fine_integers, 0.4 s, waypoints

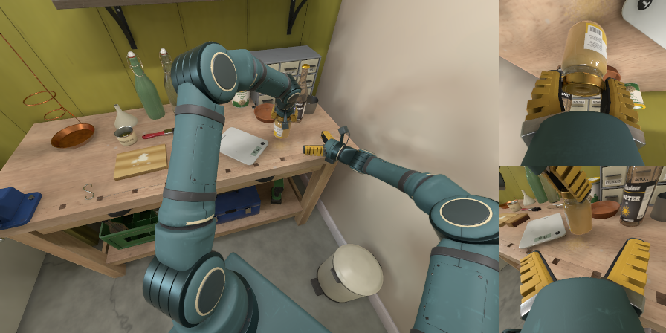R 685 194 92, 17 97 -17, 99 -17 0, 87. L 699 343 138, 47 20 -86, -40 92 0, 56. Camera 71 46 616, 52 39 -76, 60 -80 0
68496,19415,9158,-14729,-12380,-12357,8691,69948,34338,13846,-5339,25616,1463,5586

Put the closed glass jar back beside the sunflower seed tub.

68496,19442,9147,-14730,-12383,-12354,8720,70469,50833,13822,-8632,24822,2453,4594
